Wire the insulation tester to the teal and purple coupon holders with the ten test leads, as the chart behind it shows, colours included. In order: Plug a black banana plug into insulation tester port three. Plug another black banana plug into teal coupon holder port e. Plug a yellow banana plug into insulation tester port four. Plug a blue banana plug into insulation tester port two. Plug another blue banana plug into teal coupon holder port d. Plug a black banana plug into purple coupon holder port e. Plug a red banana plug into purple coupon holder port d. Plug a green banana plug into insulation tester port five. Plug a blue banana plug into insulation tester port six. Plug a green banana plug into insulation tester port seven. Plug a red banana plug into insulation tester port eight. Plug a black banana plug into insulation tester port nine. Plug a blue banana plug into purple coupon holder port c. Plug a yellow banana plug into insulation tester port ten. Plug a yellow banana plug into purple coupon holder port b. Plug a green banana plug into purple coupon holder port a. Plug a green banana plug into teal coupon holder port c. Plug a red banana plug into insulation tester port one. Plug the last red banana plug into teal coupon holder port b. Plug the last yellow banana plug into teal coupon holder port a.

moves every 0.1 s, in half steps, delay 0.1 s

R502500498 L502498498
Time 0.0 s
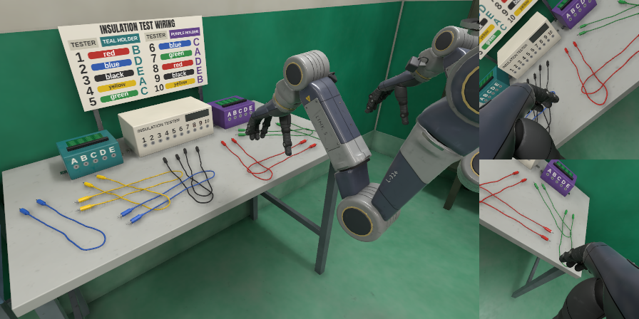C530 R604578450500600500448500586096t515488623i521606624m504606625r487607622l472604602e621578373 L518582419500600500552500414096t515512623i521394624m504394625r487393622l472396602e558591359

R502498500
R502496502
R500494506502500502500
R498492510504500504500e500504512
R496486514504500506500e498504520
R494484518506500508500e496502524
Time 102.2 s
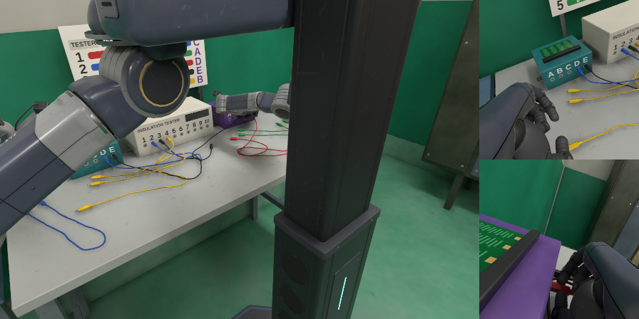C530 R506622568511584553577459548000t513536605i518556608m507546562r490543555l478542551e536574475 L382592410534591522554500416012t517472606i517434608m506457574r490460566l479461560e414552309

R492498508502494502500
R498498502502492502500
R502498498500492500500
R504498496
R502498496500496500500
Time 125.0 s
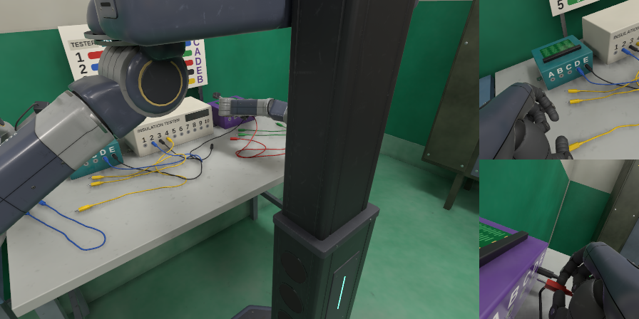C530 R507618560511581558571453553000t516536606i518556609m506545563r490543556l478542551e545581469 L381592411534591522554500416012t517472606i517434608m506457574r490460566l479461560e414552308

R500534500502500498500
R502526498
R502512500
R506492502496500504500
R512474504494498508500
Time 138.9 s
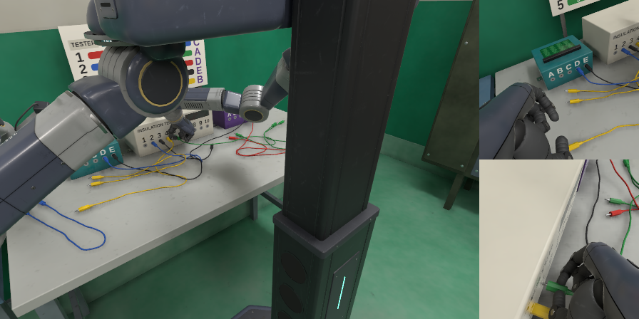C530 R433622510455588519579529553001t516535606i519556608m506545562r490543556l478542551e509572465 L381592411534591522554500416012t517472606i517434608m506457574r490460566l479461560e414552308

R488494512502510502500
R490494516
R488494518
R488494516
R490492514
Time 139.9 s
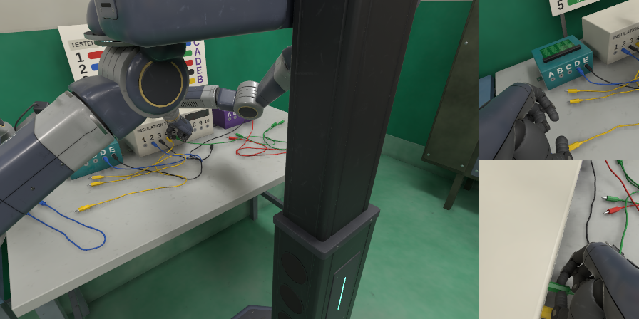C530 R431622512456587521582529549000t514536606i518556608m506545562r490543556l478542551e505569465 L381592411534591522554500416012t517472606i517434608m506457574r490460566l479461560e414552309

R508496494500494500500
R508496494
hold
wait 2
Rt503517490i503484489
Rt501506497i501494497
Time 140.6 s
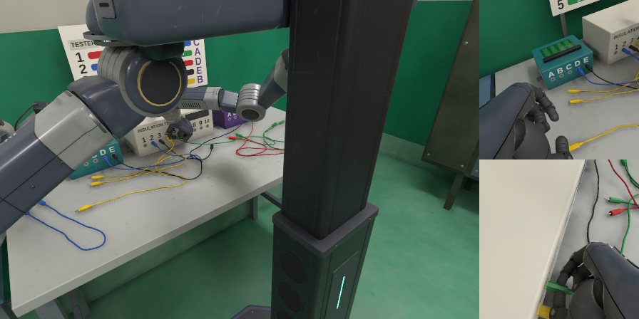C530 R432622512456587520580529552000t515535606i519556608m506545562r490543556l478542551e507571465 L381593411534591522554500416012t517472606i517434608m506457574r490460566l479461560e414552308

Rt500499500i500501500
R506498496t500498500i499502500
Rt500496500i500503499
Rt500496500i500503499
Rt500493500i499509499m500499505r500498503l501498502
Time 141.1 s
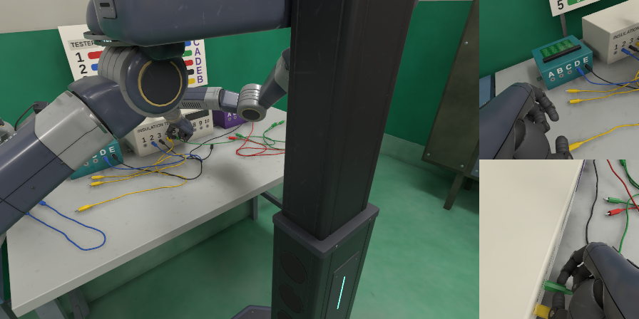C530 R432621511456587520580529552004t516533606i518559608m506545562r490543556l478542551e508571465 L381592411534591522554500416012t517472606i517434608m506457574r490460566l479461560e414552308

Rt501497500i499507500m500498507r500497504l500499503
Ri499504500m500498507r500498507l500499504
Rt502499500m500499507l500499503
R504496500m500500505r500500504l501497504
R510480498l501498503
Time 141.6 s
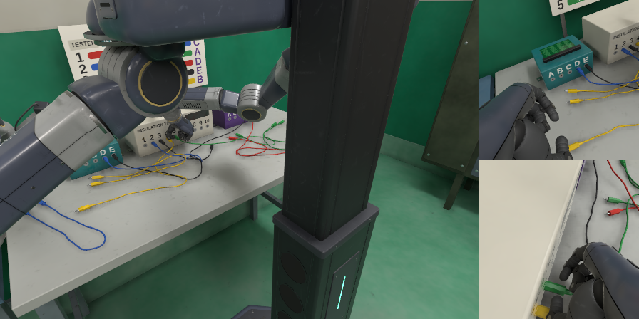C530 R432622511456587520580529552011t517528606i517566608m506543571r490540563l478541555e508571465 L381592411534591522554500416012t517472606i517434608m506457574r490460566l479461560e414552308

R522462494502500498500t500501500r500500502l501499503 L504496500
R540448473506496490500t500501500r500500502e524508510 L504496500
R559444457512488482500e538516509
R580454473512468484500e576534511
R596468496508448490500e614546510
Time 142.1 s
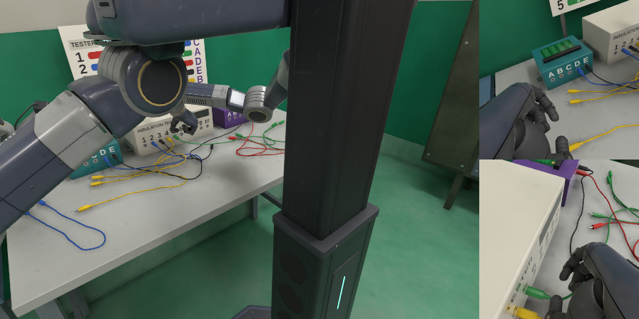C530 R440611506461589523580521557012t518528606i517566608m506543574r490540566l479538559e514573467 L381592411534591522554500416012t517472606i517434608m506457574r490460566l479461560e414552308

R604474510506438494500e636546498
R604476514506434496500e636544472
R602478514506432496500e619550434
R602476514506432496500e592552406
R604474516506432498500
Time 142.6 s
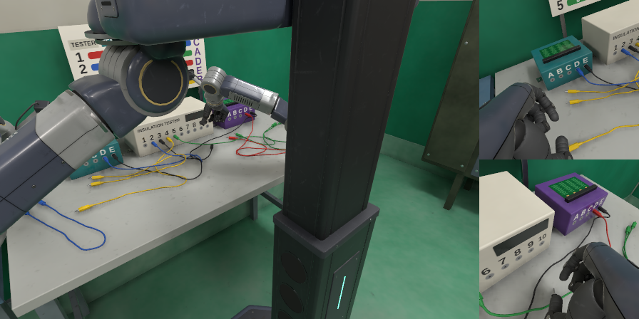C530 R467604507458591505537512592011t518528606i517566608m506543574r490540566l479539559e548587461 L381592411534591522554500416012t517472606i517434608m506457574r490460566l479461560e414552308

R606474516508430498500
R606476518508428500500
R608476518508428502500
R606476518508430502500
R600476516506434502500e566468525
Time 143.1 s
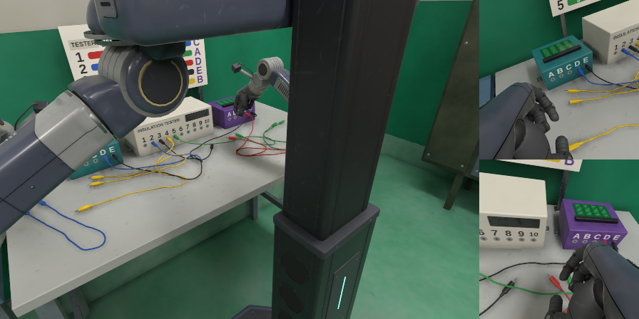C530 R496597511462591484472505596011t518528606i517566608m506543574r490540566l479539559e566592444 L381592411534591522554500416012t517472606i517434608m506457574r490460566l479461560e414552308

R584478511506444502500e559466531
R560484507504460502500
R532492503500476502500
R512496500
R502498498500498500500
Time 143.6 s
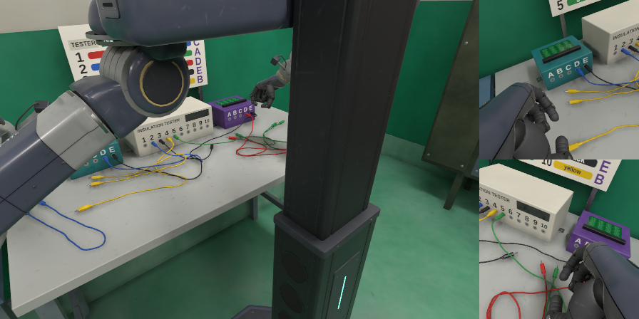C530 R515592514470591473433500574011t518528606i517566608m506543574r490540566l479539559e578585449 L381592411534591522554500416012t517472606i517434608m506457574r490460566l479461560e414552308

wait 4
L502498498
hold
R502500498
hold
hold
B500499500
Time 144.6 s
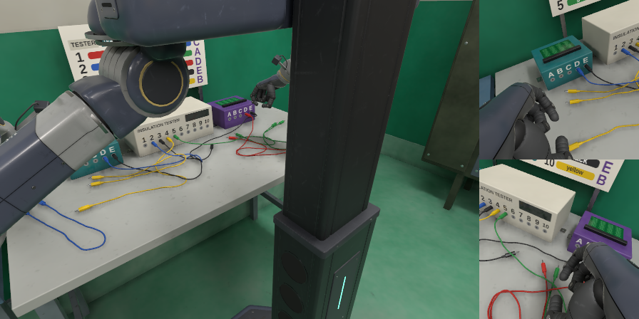C530 R515592514470591473432500574011t518528606i517566608m506543574r490540566l479539559e578585449 L381592411534591522554500416012t517472606i517434608m506457574r490460566l479461560e414552308

B502493500
B505481500
B509468499
L510496508 B512457499
B515449499
